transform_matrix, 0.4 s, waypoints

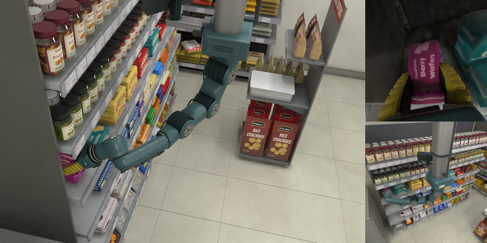R 482 440 998, 82 5 -58, 6 -100 0, 55. Base. Camera -72 1292 2039, 12 -75 -65, -97 -21 6
matrix: 0.576 0.062 0.815 0.482 0.039 -0.998 0.049 0.440 0.817 0.004 -0.577 0.998; gripper: 0.055
base: 0.000 0.000 0.000

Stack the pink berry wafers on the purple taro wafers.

matrix: 0.575 0.072 0.815 0.484 0.044 -0.997 0.057 0.440 0.817 0.003 -0.577 0.988; gripper: 0.053
